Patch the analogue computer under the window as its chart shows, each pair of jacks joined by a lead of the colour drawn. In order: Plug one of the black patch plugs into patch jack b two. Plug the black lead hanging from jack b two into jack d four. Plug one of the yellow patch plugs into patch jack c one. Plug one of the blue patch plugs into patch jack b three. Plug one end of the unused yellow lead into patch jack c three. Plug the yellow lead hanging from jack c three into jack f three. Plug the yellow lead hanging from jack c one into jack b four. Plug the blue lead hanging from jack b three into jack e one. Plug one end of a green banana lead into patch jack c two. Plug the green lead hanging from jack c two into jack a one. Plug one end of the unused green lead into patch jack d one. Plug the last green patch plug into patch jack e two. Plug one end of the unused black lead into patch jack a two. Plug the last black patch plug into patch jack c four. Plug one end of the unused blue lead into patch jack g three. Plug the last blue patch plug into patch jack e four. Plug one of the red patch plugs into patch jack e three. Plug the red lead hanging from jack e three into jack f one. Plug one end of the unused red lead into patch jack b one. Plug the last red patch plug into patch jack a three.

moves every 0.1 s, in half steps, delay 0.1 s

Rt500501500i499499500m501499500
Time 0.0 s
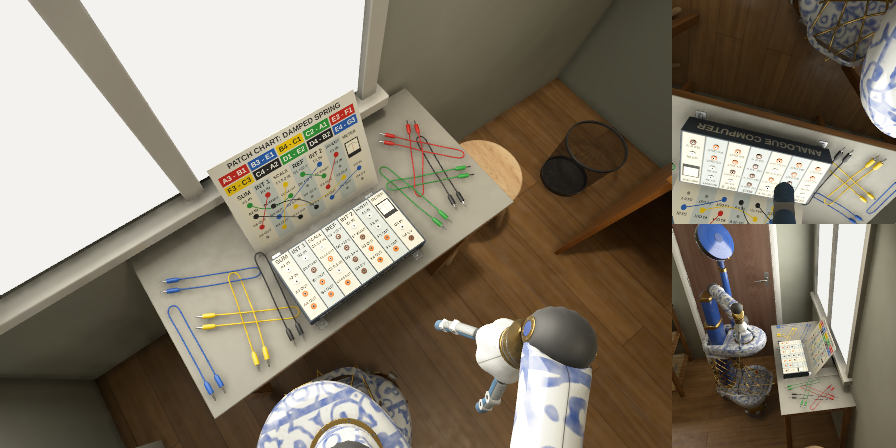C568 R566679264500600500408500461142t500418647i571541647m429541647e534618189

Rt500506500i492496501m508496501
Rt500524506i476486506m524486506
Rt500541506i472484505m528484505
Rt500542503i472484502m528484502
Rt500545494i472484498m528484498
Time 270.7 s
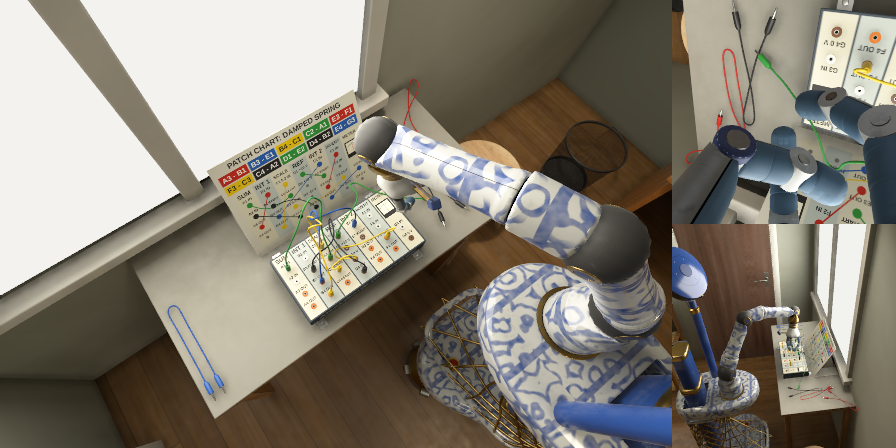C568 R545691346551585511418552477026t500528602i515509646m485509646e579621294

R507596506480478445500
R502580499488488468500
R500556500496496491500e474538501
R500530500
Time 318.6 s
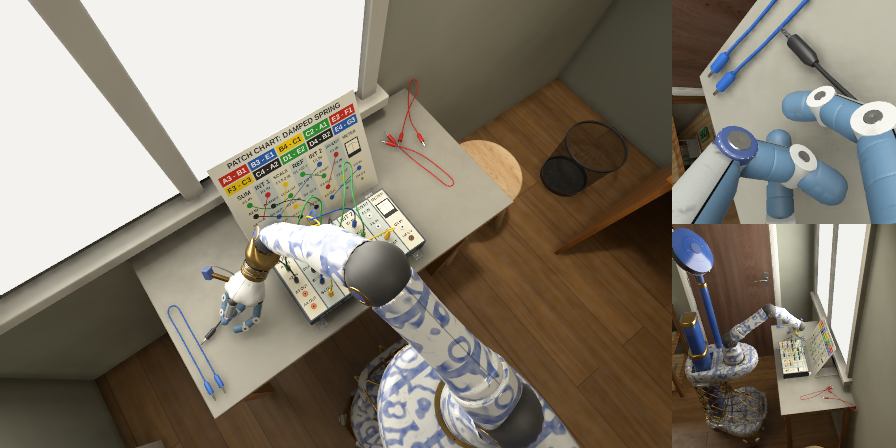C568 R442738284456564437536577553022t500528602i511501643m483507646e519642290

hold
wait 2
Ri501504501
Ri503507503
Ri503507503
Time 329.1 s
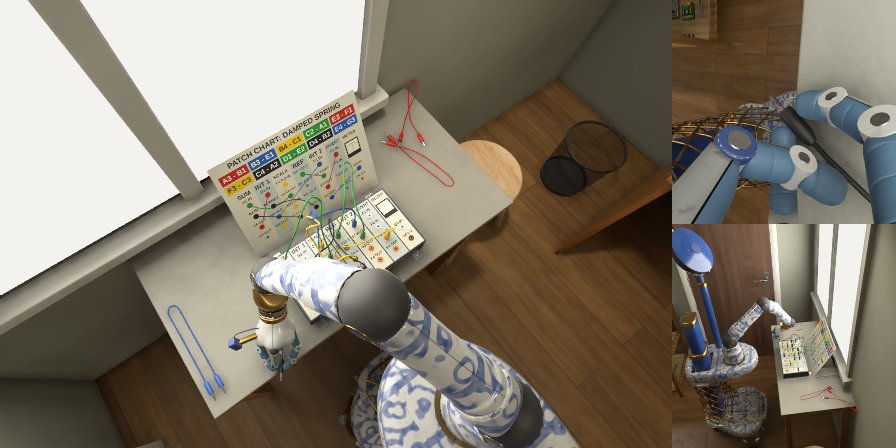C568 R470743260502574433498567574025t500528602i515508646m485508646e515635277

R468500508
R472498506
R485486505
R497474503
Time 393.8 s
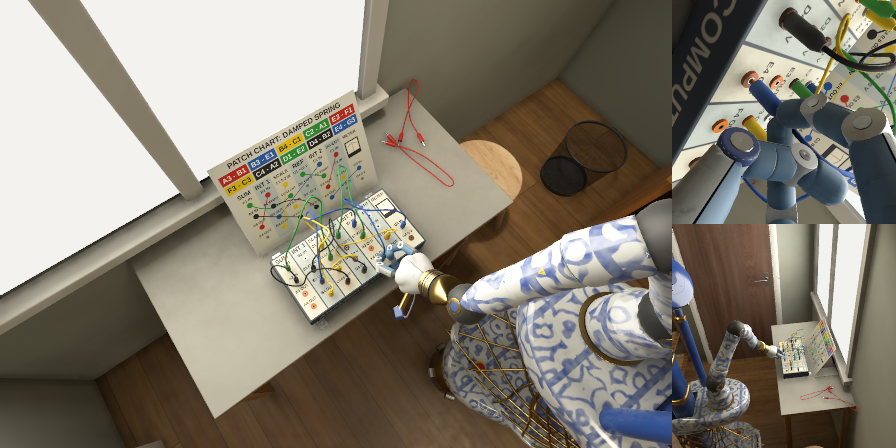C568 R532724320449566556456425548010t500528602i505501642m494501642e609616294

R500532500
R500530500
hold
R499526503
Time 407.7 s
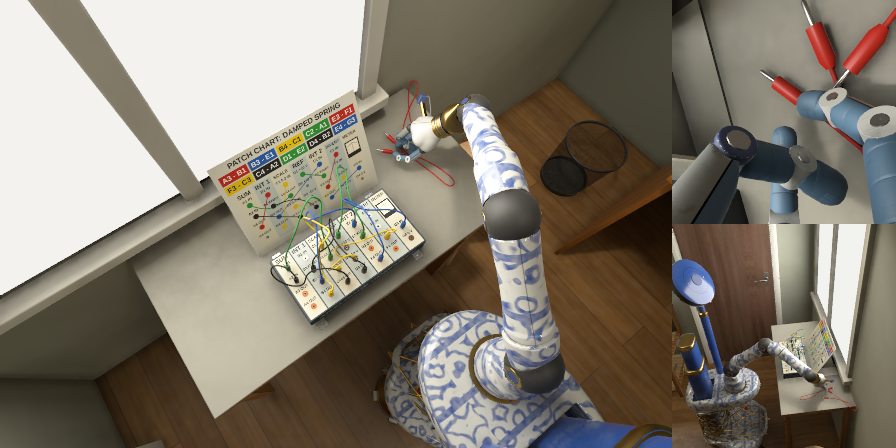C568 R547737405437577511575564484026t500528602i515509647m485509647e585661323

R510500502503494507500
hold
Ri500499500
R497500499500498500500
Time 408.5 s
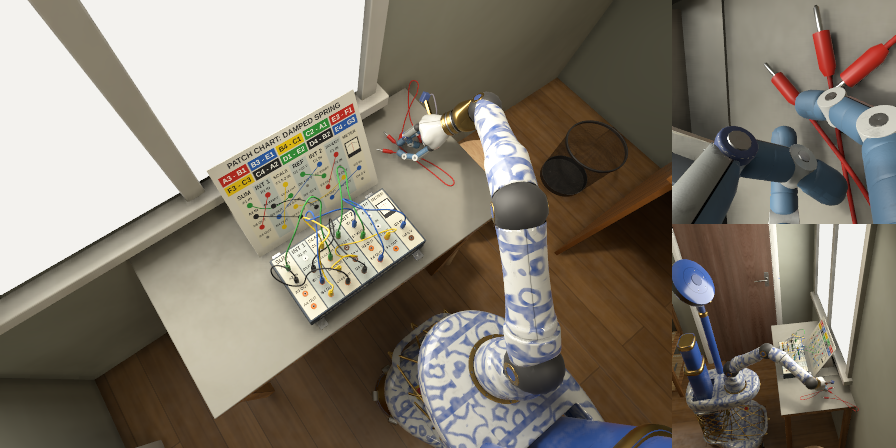C568 R546738405432573504573568495025t500528602i515509647m485509647e586665326

R475512498501494502500
R487520491
R494518481
R496516476
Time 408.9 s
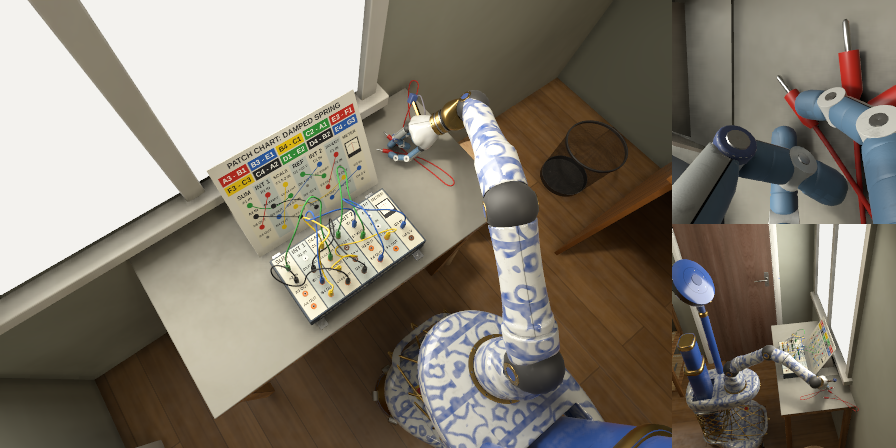C568 R541741405432573501573568499026t500528602i515509647m485509647e584668328

R497522484
R499528494i499503499
R499524498i498508500
Ri496516502m499506502
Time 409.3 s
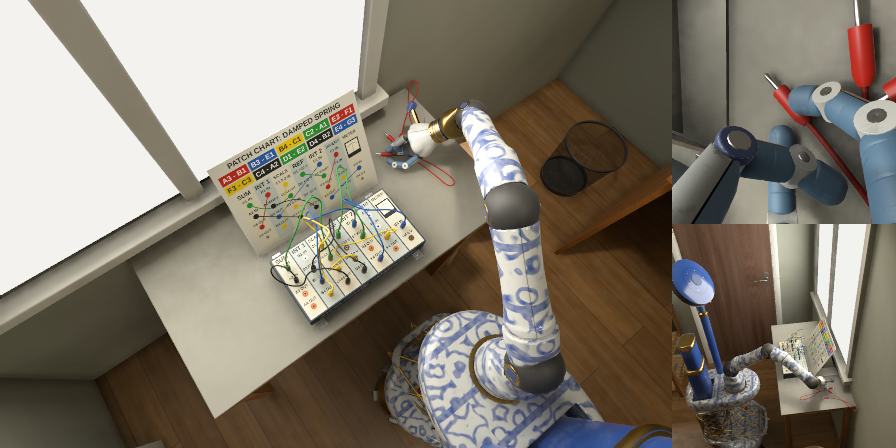C568 R541744402431573502573569499024t500528602i516502645m485505645e584666327

Ri496522504m498512504
Ri498524505m497518505
Ri498524504m496522505
Ri499525504m495525505
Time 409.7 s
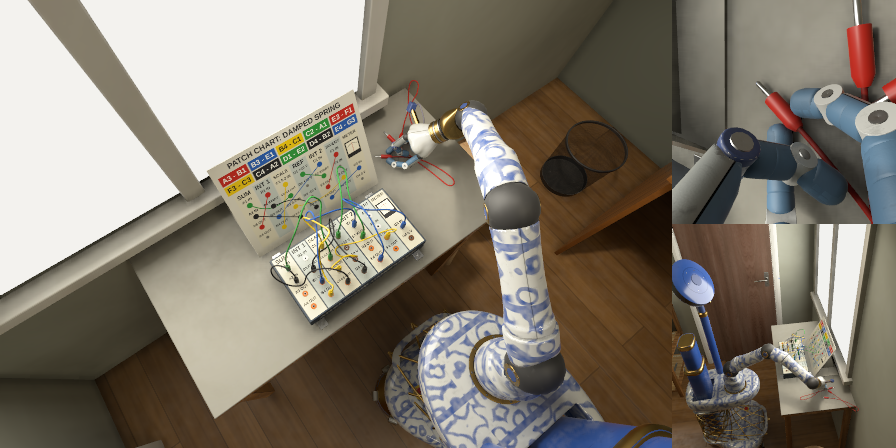C568 R541744402431573502573569500023t500528602i515505646m486505645e584666327

Ri499525504m494526505
R499524498i500525503m493527504
R499530498i501525502m492527503
Rm491526503
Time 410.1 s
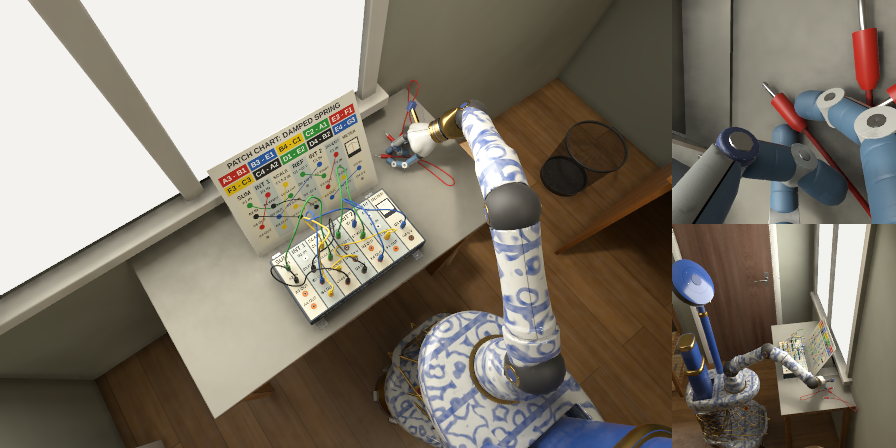C568 R540743402431572502572569500024t500528602i514509647m486509647e584666326

hold
hold
R501530497i499499500m501499500
Ri480488487m520488487
Rm520490488
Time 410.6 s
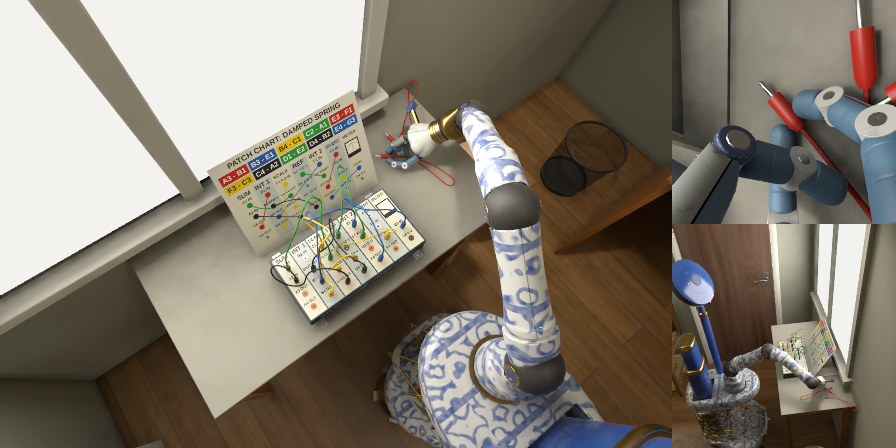C568 R541744402431572502572569500021t500528602i514504645m487504645e584666327

Ri485496492m515496492
Ri486500494m513501495
Ri486499494m513502496
Ri486498494
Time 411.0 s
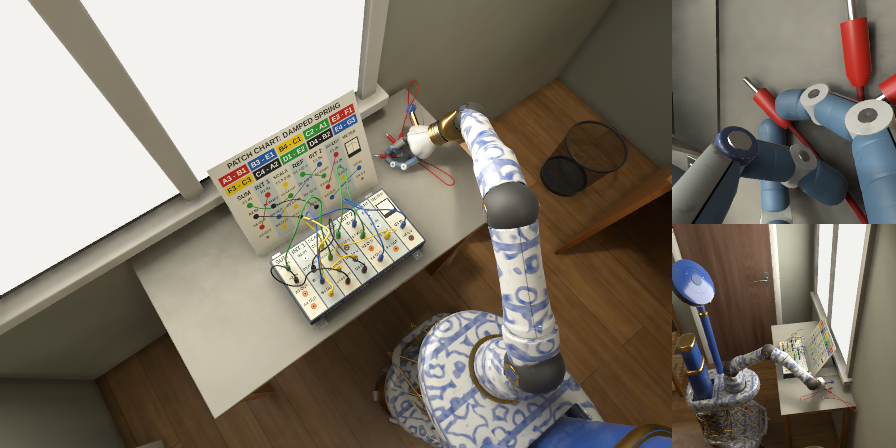C568 R541746402432573501573568499017t500528602i511497642m490497642e584667327

Ri486497493
hold
hold
Ri494500497m504502499
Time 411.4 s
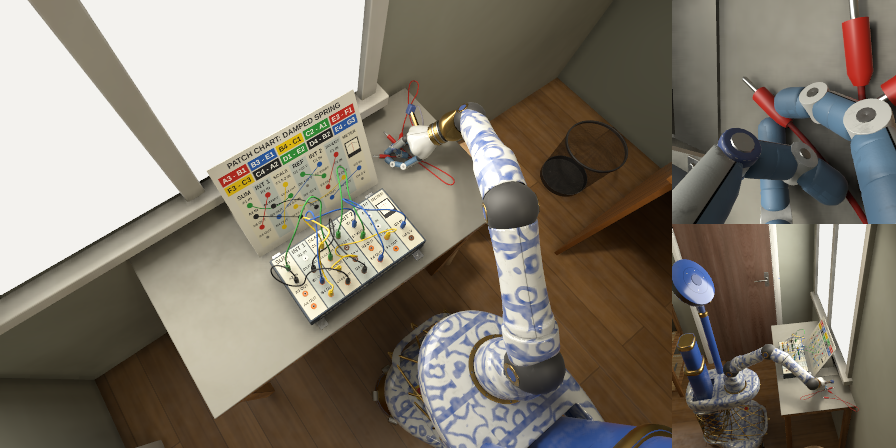C568 R541746402432573501573568499018t500528602i512495642m490496642e584667327

Ri513508500m487507500
R497506499i511507499m489507499
Ri510508498m489508498
Ri513511501m487511501
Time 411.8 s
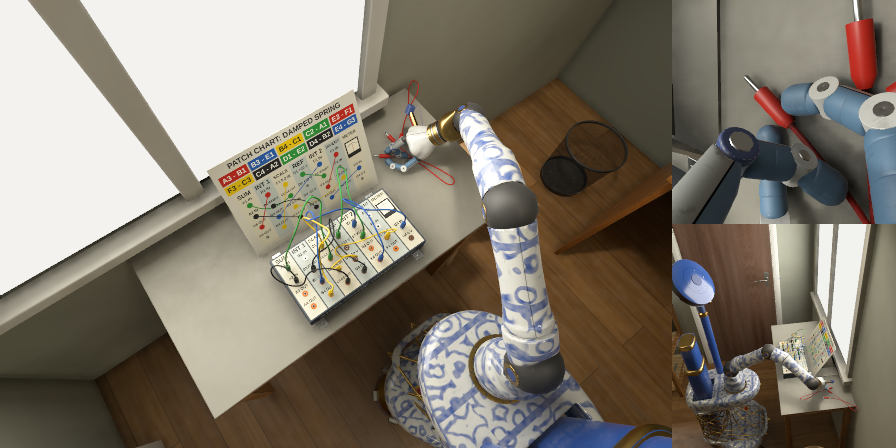C568 R540746401432573501573568499025t500528602i518498639m484498639e583667327

Ri515513505m484514505
Ri513513508m488514508
hold
Ri495498503m505498504
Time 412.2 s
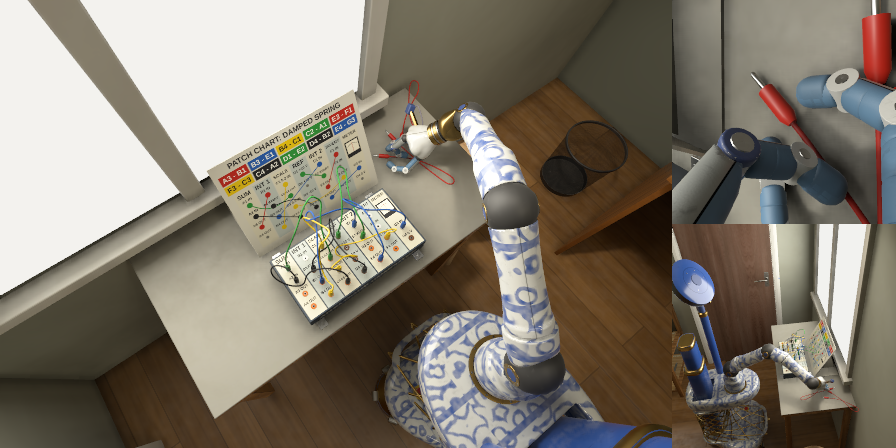C568 R540745401431573501573569500036t500528602i526503641m476503640e583667327

Ri488496502m512495502
Ri487497502m513497502
Ri485500502m515501502
Ri491506503m508507503
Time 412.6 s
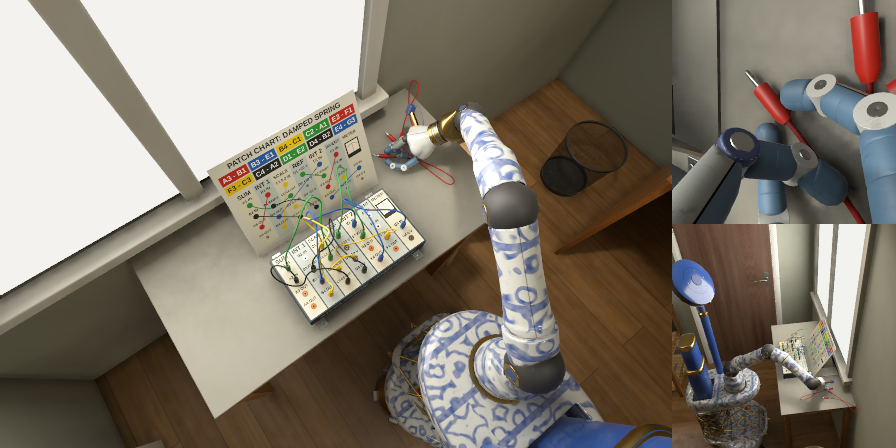C568 R541746402432573501573568499023t500528602i516495643m487496642e584667327

R500496500i499512502m499513503
R498480501
R498474501
R494484501i512497496m487497496
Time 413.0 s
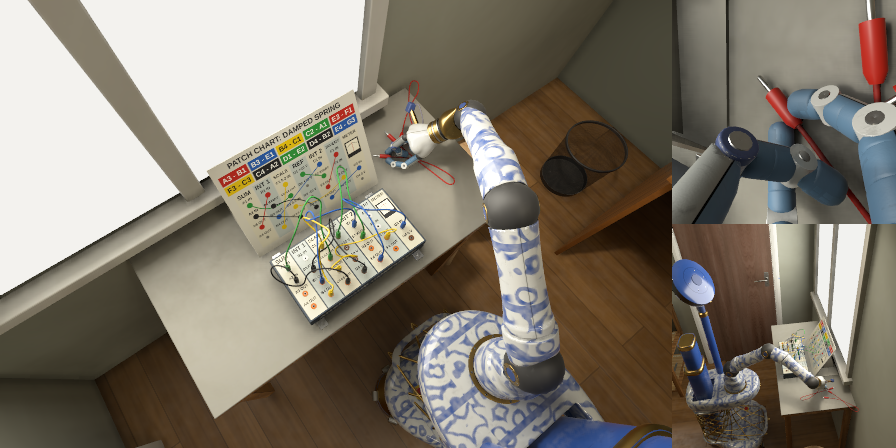C568 R540742402432573501573568499022t500528602i514506645m488507645e584666326

R491500500i512493496m489493496
R496516500i505498500m495497500
R500516500i496505503m503504503
R500508500i493507504m506506504
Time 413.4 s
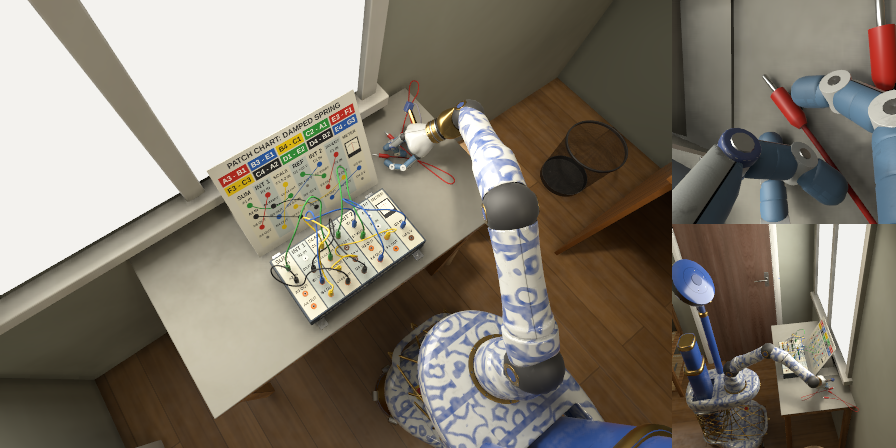C568 R539744402432573501573568499032t500528602i523502643m479502643e583666326

R500502500i494505502
Ri492507503m507508503
R500500500i491510503m508511503
Ri491513503m508515503
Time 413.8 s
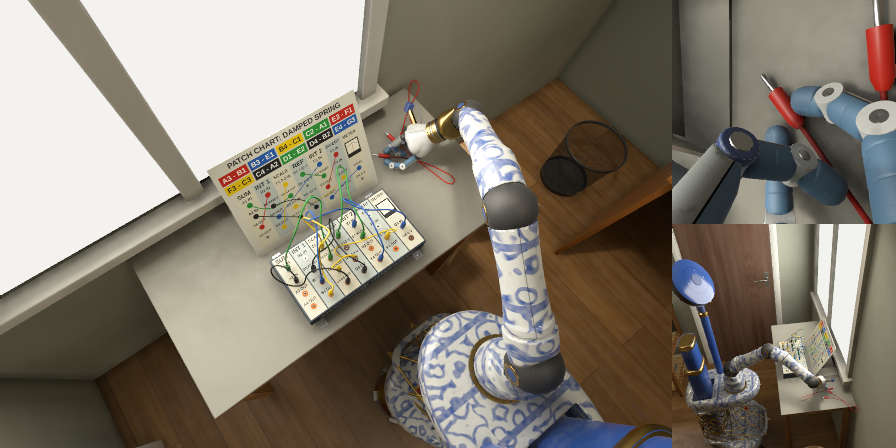C568 R539744402432573501573568499023t500528602i515505646m485505646e583666326

Ri495514501m505515501
Ri499514500m501515500
Ri502512498m498513499
hold
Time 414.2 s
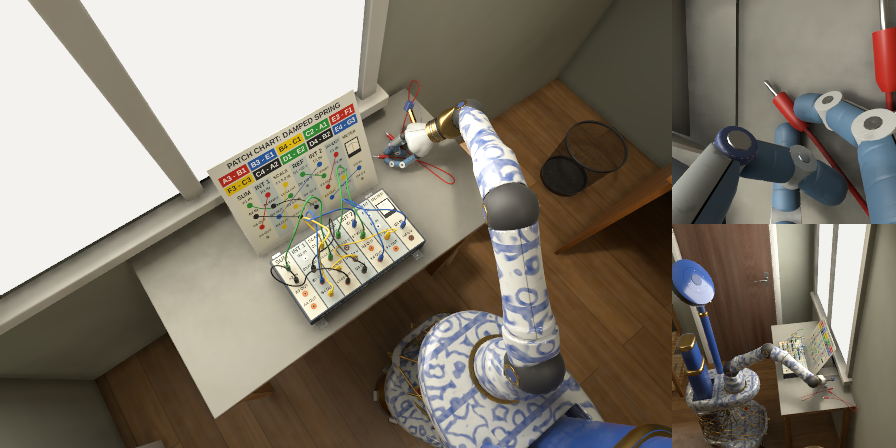C568 R539743401431573501573569500023t500528602i512510647m488510647e583666326

R504516500
R505528502
R506538504498502496500
Ri504499503m495500503
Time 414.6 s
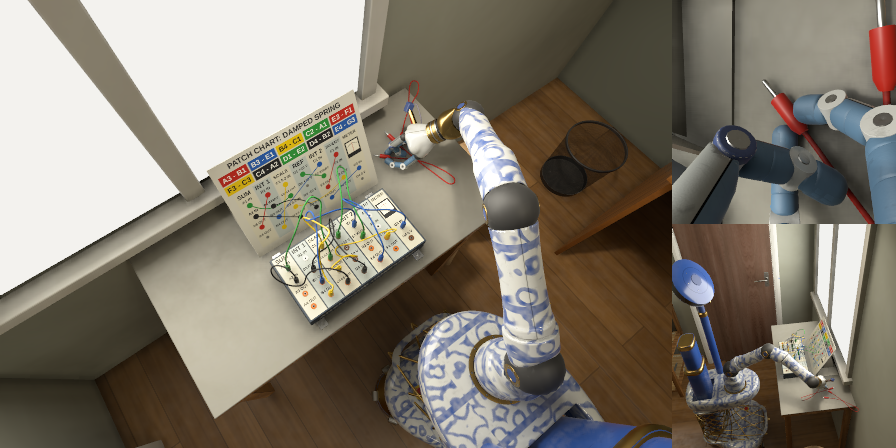C568 R539744402431573501573569500021t500528602i513507643m487506644e583666327

R501530502i506502506m493504506
Ri506506506m495508506
Ri509515508m496518507
Ri497512505m508514504
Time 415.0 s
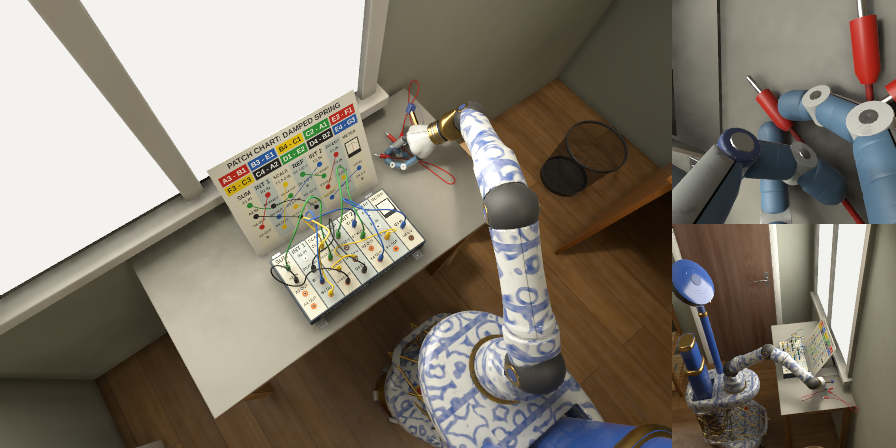C568 R541745402432573502573568499019t500528602i511499643m486498643e584667327

Ri478504492m526505491
hold
hold
hold
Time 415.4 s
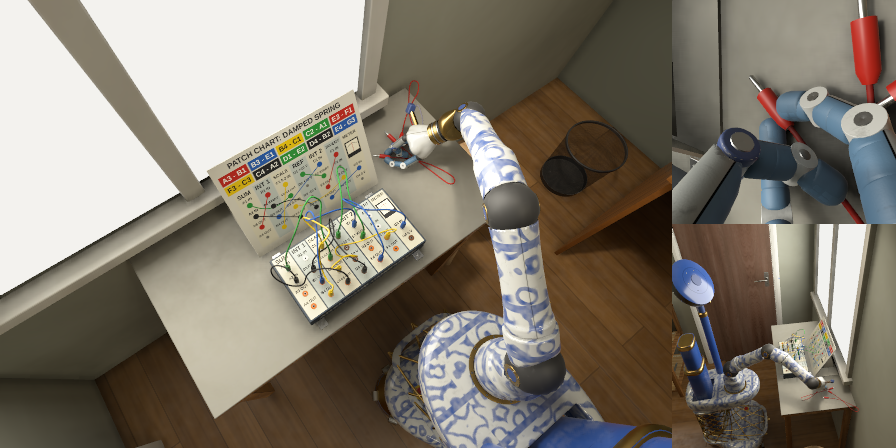C568 R541745402432573502573568499017t500528602i510498644m489497644e584667327

hold
hold
hold
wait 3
R491504500
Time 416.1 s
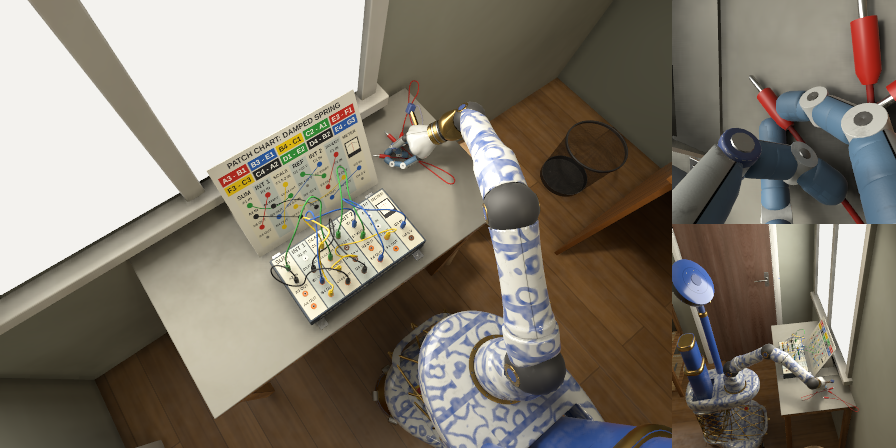C568 R541745402432573502573568499017t500528602i510498644m489497644e584667327

R491484500
R494458501
R498436501
R500432500m522497488
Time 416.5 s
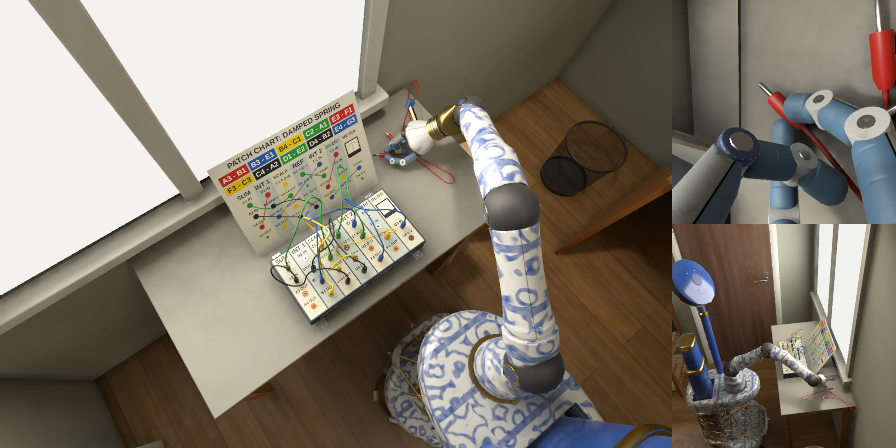C568 R539737402432574501574568499017t500528602i510503646m491506646e584664325

R500444500m522495487
R500470500
R500490500
R500498500m522494487
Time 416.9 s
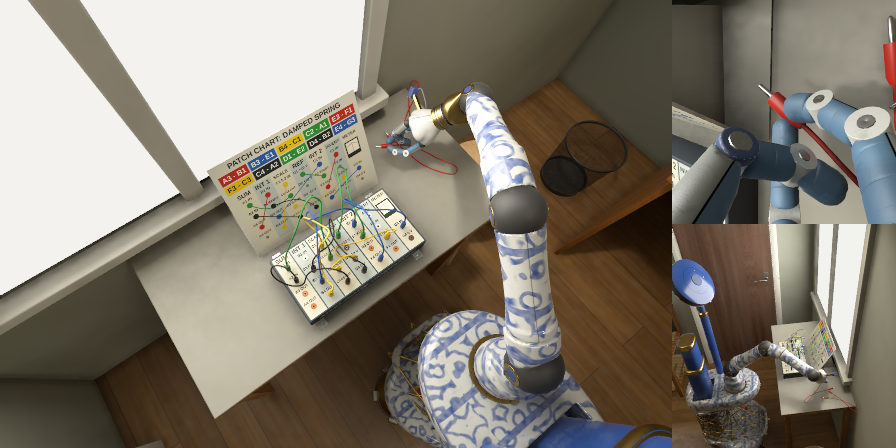C568 R539729402432574501574568498016t500528602i510503646m491506646e584662323

hold
hold
hold
hold
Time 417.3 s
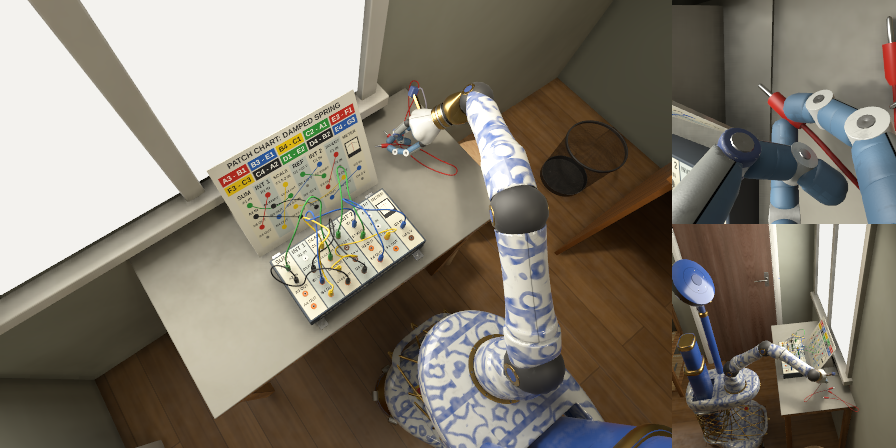C568 R539729402432574501574568498016t500528602i510503646m491506646e584661323

R500480500
R499456498
R498428490505496498500
R495412474515490493500
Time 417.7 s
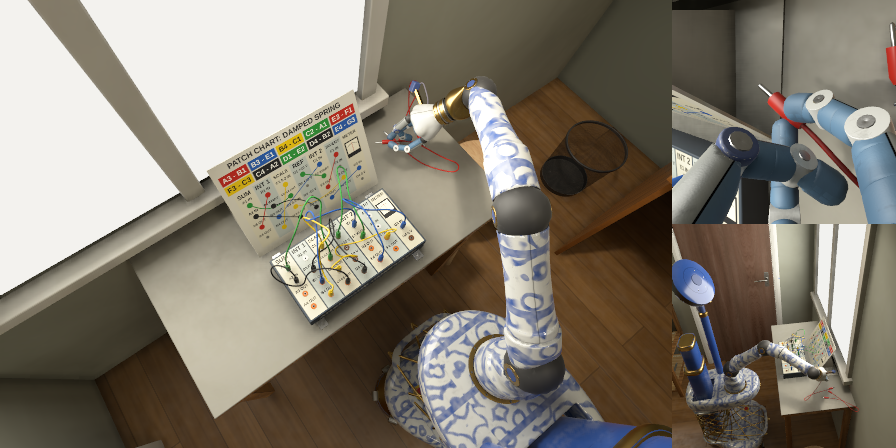C568 R539723402432574501574568499016t500528602i510503646m491506646e585660322

R488414440531482486500
R482428407544474480500
R479440389553466472500
R479450385557462466500
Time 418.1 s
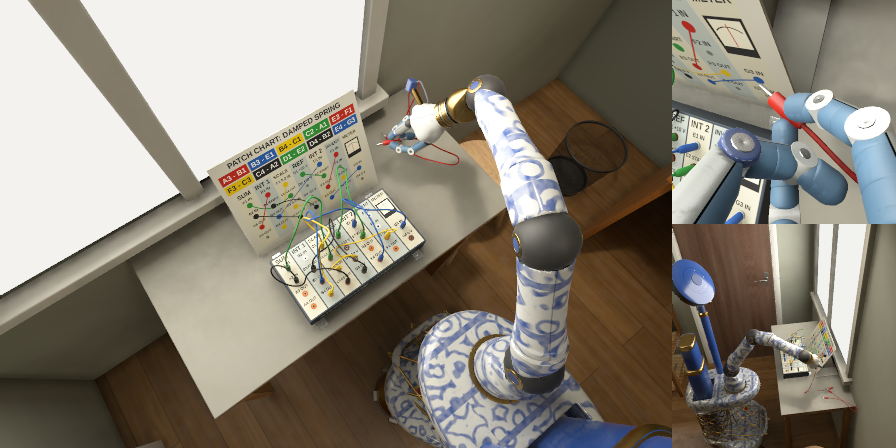C568 R537705387440579512579555528016t500528602i510503646m491506646e585645304

R478452383555460462500
R481452384554458458500
R479452385552456455500
R477452385549458452500
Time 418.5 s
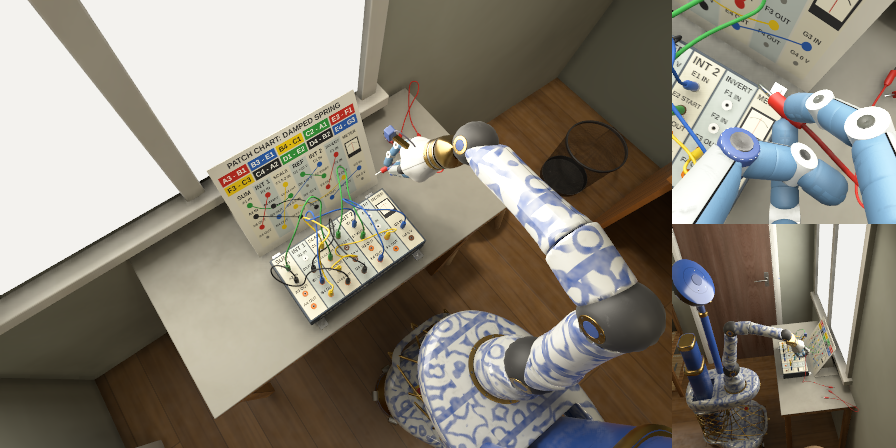C568 R533695361457584532573512567016t500528602i510503646m491506646e597632273

R477452385546458451500
R477452385544458447500
R476464384543460444500
R476486388540462443500
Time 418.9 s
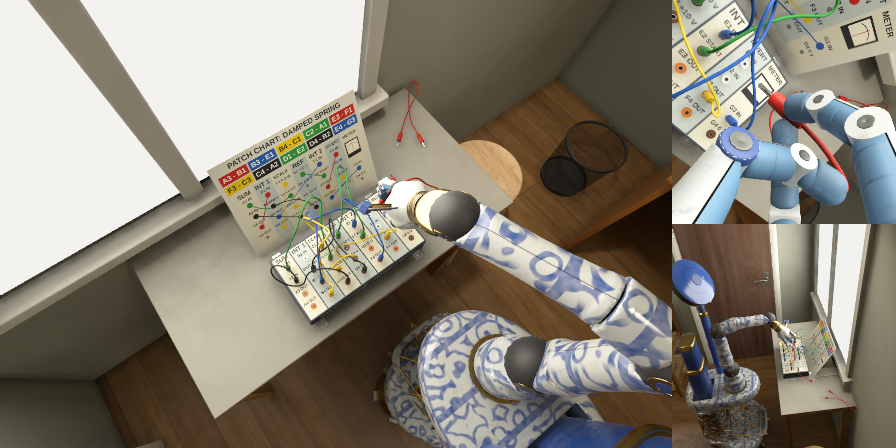C568 R528684333477581554537456582016t500528602i510503646m491506646e613631258

R481536414534466443500
R488586444527472448500
R493616475520480461500
R497622497511488475500
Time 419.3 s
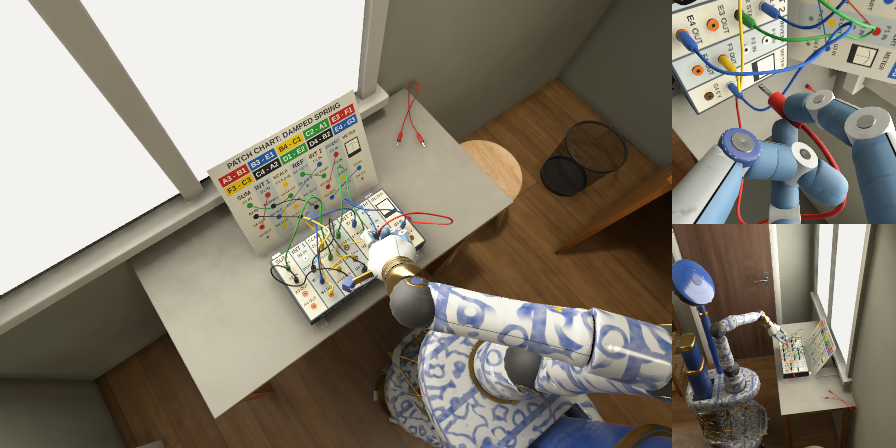C568 R526699320492572569499431573016t500528602i510503646m491506646e607631259

R498614514503494488500
R500598524
R500570529
R499542527
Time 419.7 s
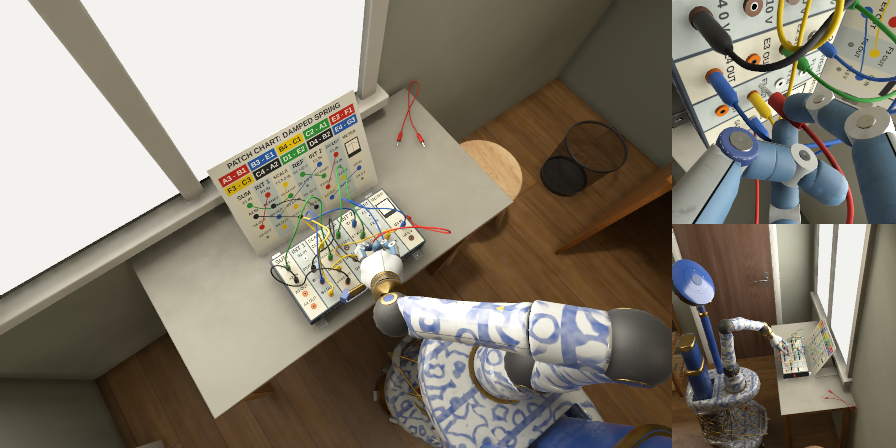C568 R525721324495572570493430571016t500528602i510503646m491506646e595631264

R500520515
hold
R501500502
hold
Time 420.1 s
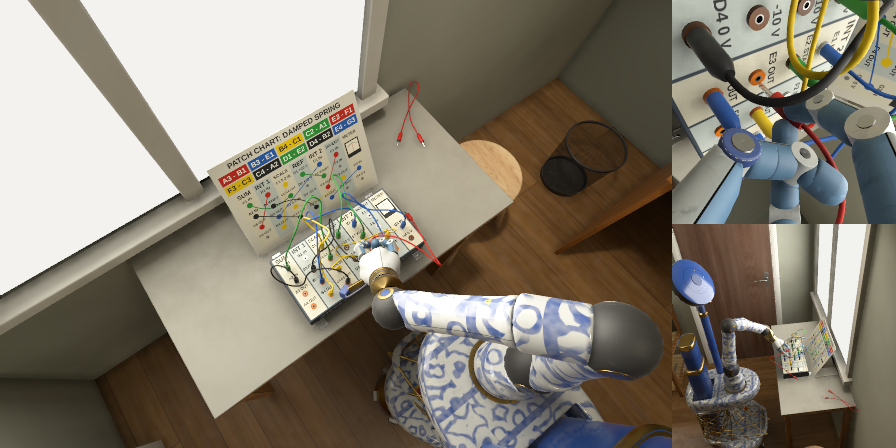C568 R525723326494572569493430571016t500528602i510503646m491506646e593632265

hold
hold
hold
hold
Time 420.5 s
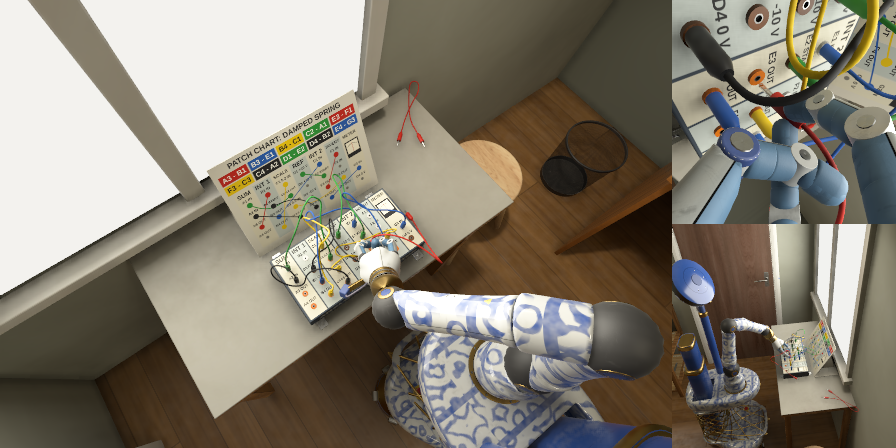C568 R525723326494572569493430572016t500528602i510503646m491506646e593632265

hold
R497500499
R495502498
R495504498
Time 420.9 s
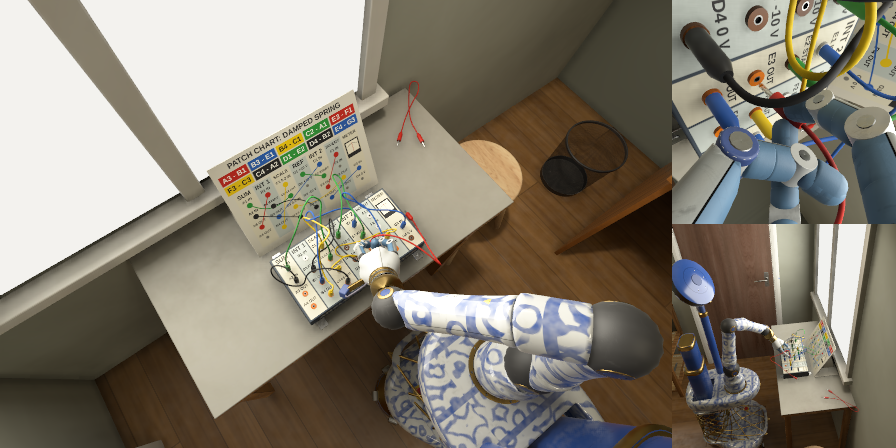C568 R525723326494572569493430572016t500528602i510503646m491506646e593632265

R497506499
R500506500
R503506501
R504506500
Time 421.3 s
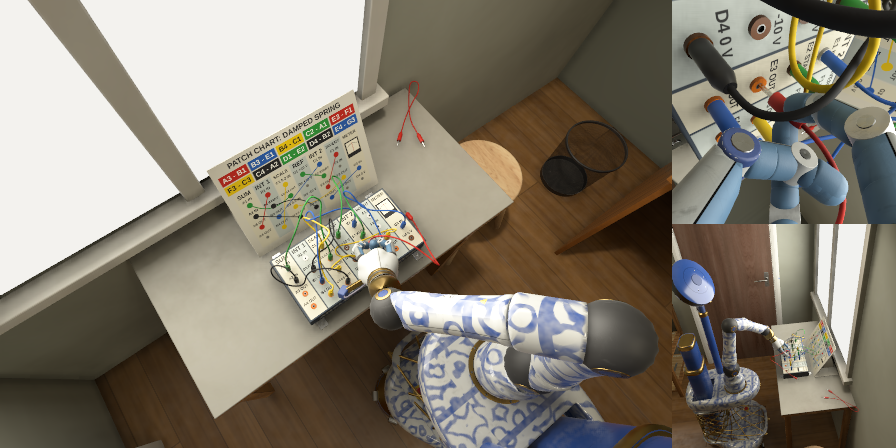C568 R525725326494572569493430571016t500528602i510503646m491506646e592632266

R506506499
R504508500
R503510501
R503512501
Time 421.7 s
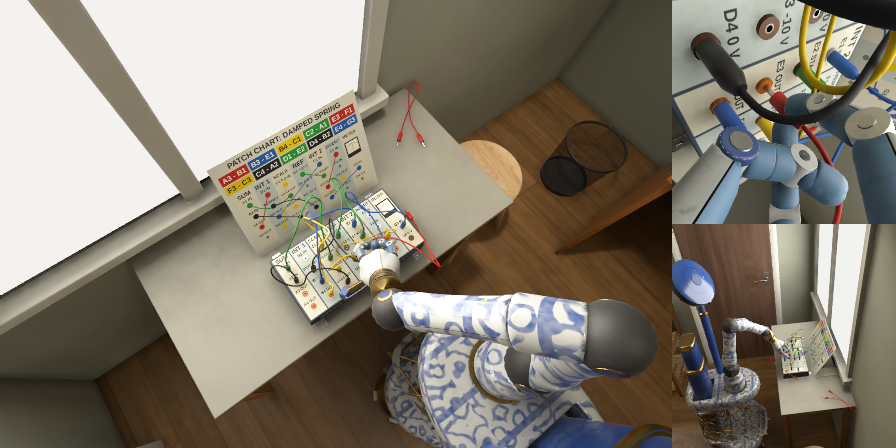C568 R525726326494572569493430571017t500528602i510504646m491506646e592632266

R502512499500500500500
R500512500
R501508502
R501506502
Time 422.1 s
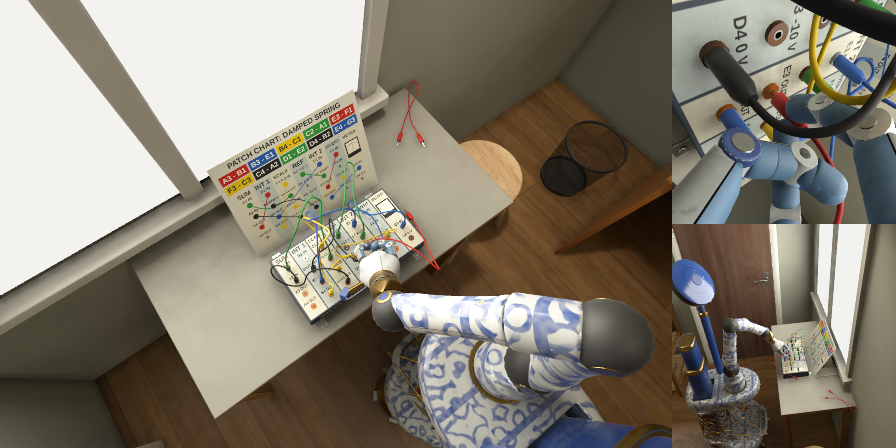C568 R526728326494572570493430571017t500528602i510505646m491507646e591632266

R501500502
hold
hold
hold
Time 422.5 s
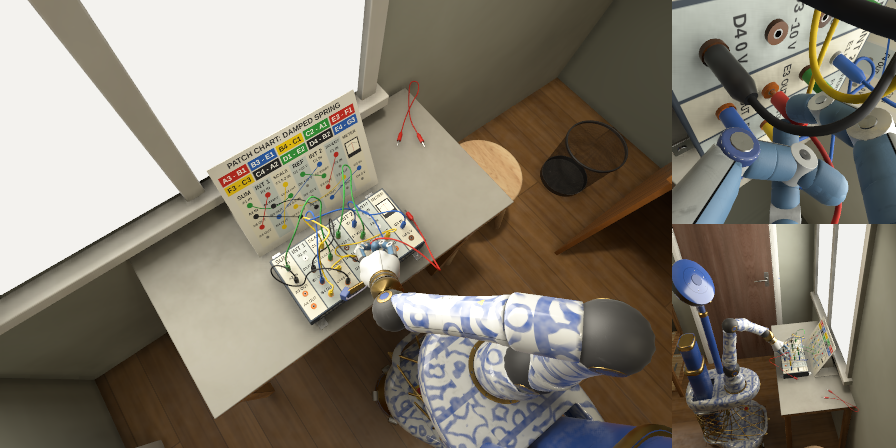C568 R526727326494572570493430571017t500528602i510505646m491506646e591632266

hold
hold
hold
Ri500502498m503500497
Ri510506499m490506499
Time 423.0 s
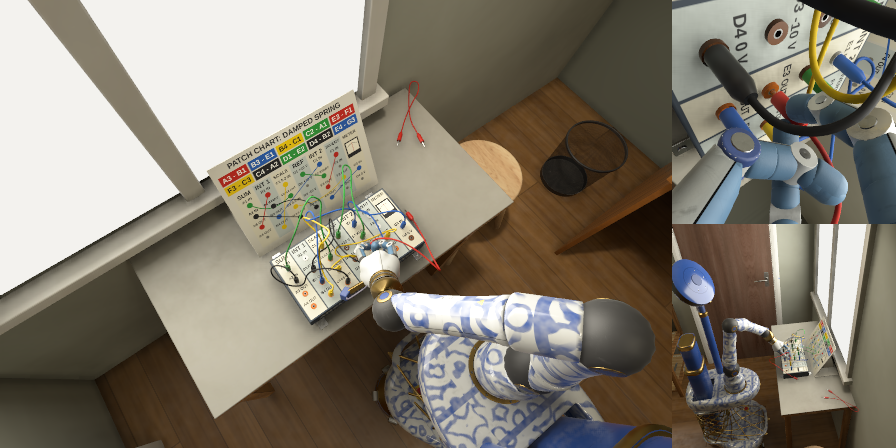C568 R526727326494572569493430571017t500528602i510505646m491506646e591632266

Ri512507499m488507499
Ri514508500m487507500
Ri502501501m495502501
Ri495498502m502498502
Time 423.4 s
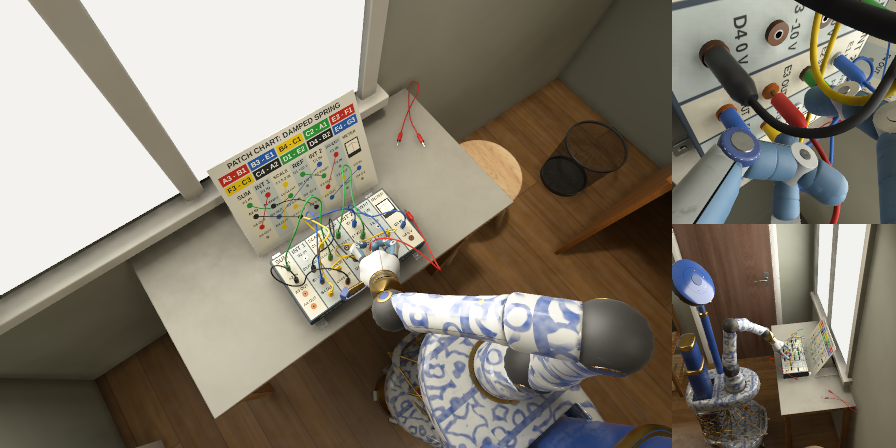C568 R526728326494572569493430571036t500528602i523512645m481513645e591632266

Ri492497501m504496501
Rm504496501
hold
Ri499499500
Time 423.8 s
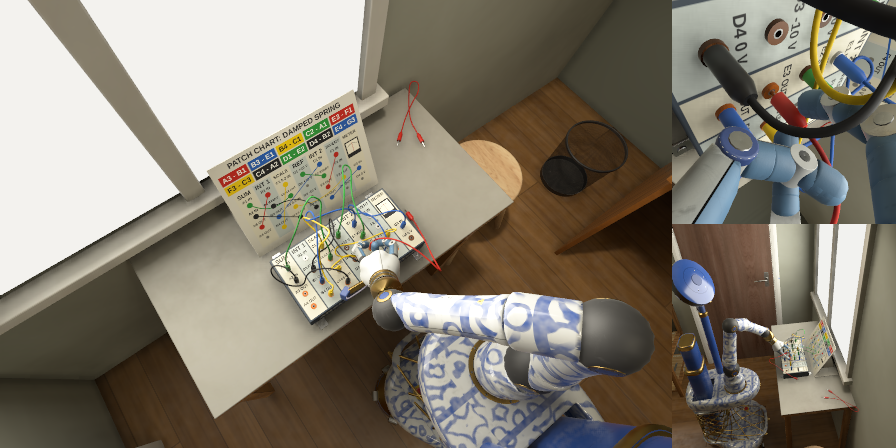C568 R526728326494572569493430571027t500528602i515509646m485510647e591632266

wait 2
R498494501
R497488503
R498484505
R498486505
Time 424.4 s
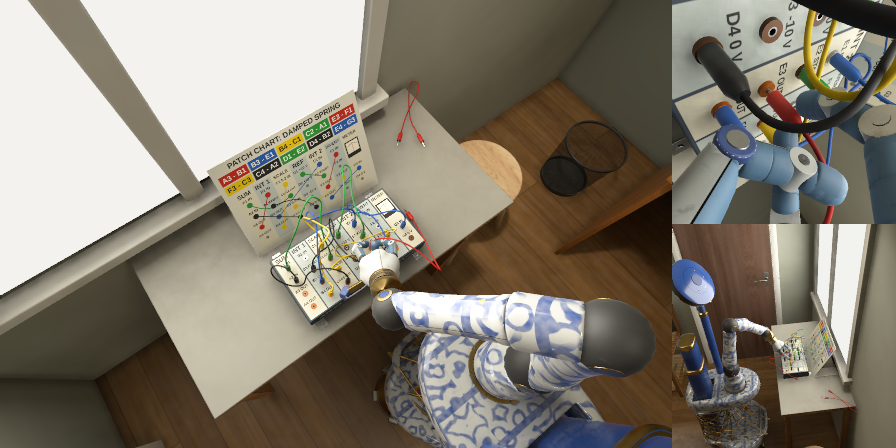C568 R525726326494572569493430571026t500528602i515509646m485510647e592632266

R499492503
hold
hold
hold
Ri492495500m508495499
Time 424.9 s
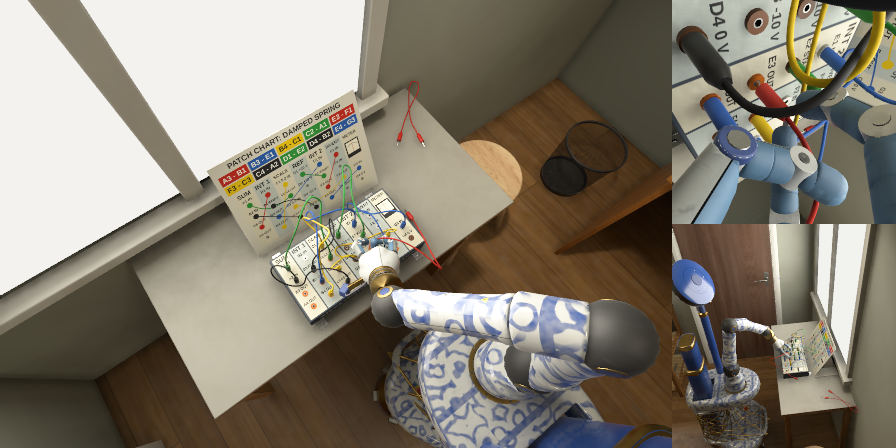C568 R525725327494572569493430571026t500528602i515509646m485509647e592632266

Ri481489490m518489490
Ri483490490
Ri485492489m517490487
R499500498i478490483m522489482
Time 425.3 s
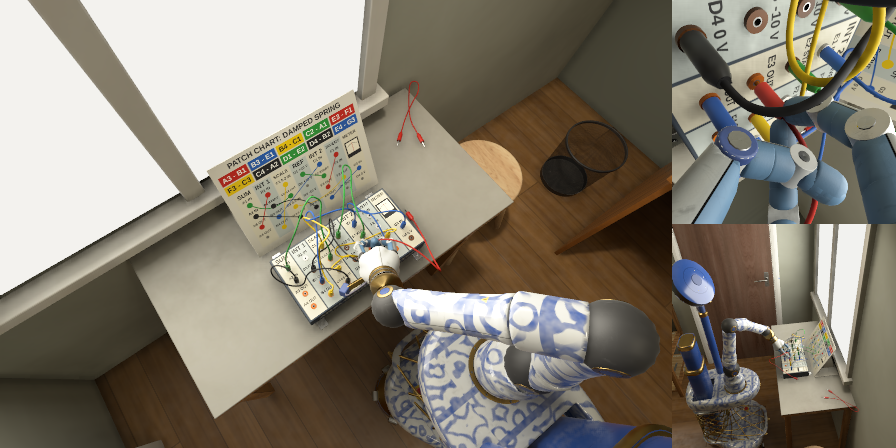C568 R525724327494572570493430571014t500528602i508503644m492503644e592632266

Ri477491483
Rm522491484
Ri480493485m522493485
hold
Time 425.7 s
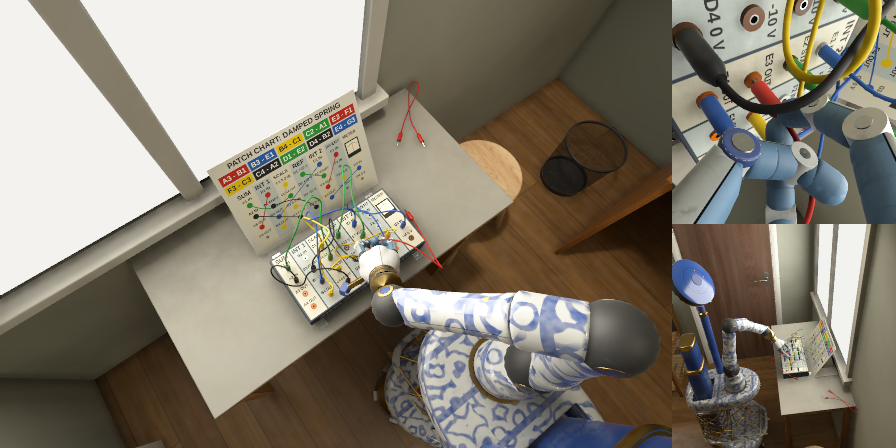C568 R525724328494572570493430571012t500528602i506501642m492501643e592632266

Rm521493485
hold
hold
R498510496
R498516496
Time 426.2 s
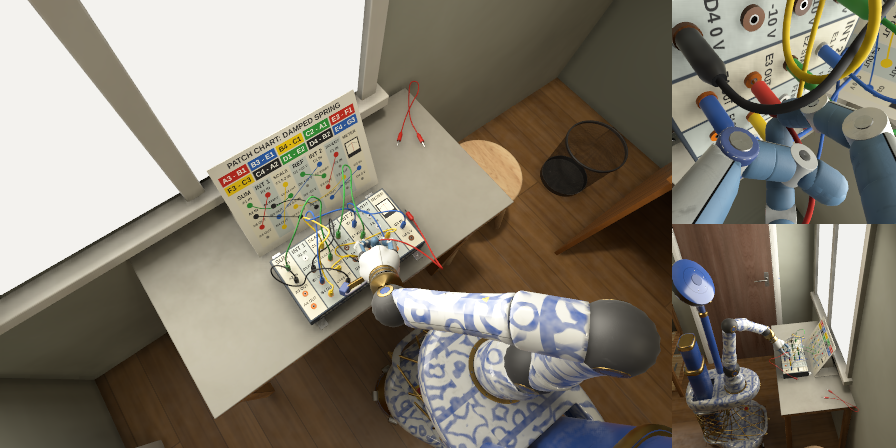C568 R525724328494571570494430571012t500528602i506501642m492501643e592632266

R500522496
R499528498
R500532500
R500532500
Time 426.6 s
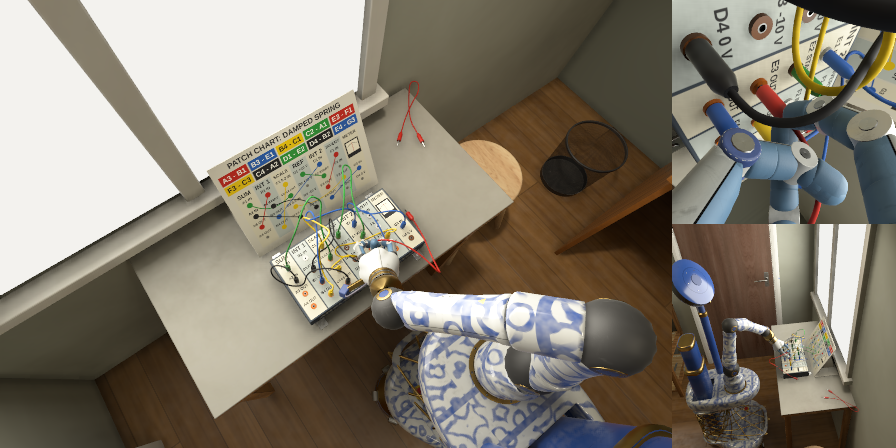C568 R525727327494571570494430571014t500528602i506505643m492505643e591632266

R500526500
hold
hold
hold
Ri511506500m492504498
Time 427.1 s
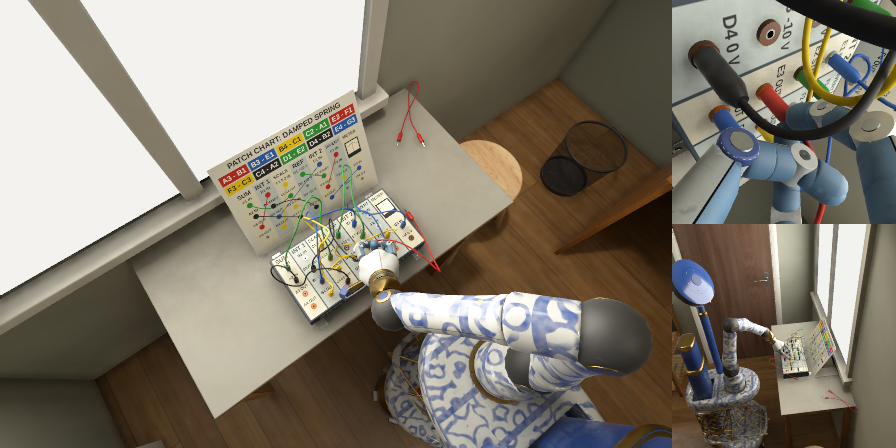C568 R525727327494571571494429570016t500528602i506507643m492507643e590632267

Ri511506498m489506498
Ri512505498m488505498
Ri512505500m486506498
Ri503501503m494502502
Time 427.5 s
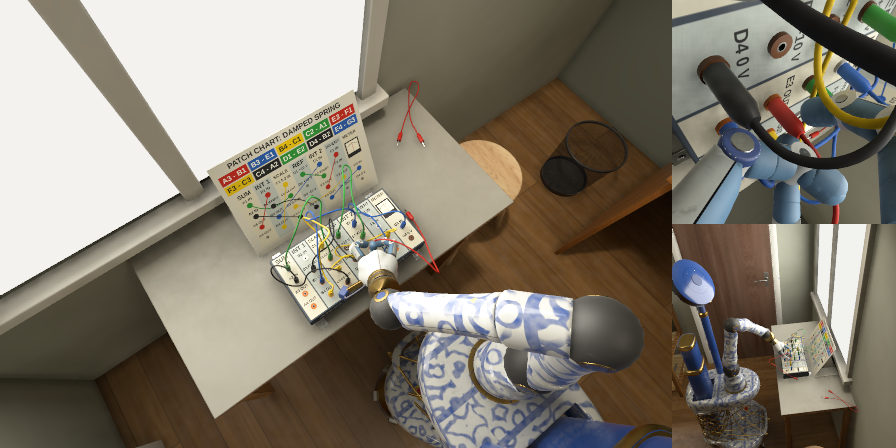C568 R525730327494572570493430571033t500528602i518513641m481513640e589633267

R500500500i498497505m502497505
Ri494495503m508493503
Ri496496502m506495503
Ri498497501m503497502
